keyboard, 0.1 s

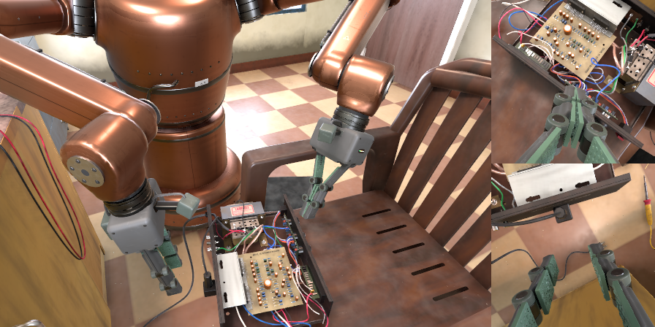R -137 465 307, 15 99 2, 17 0 -99, 42. L 127 429 425, -32 90 -28, -55 6 83, 0. Camera 1006, -1 59 81, 100 1 0

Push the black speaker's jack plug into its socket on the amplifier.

R> a2 r14 s1 L> d1 r16 w4 z40
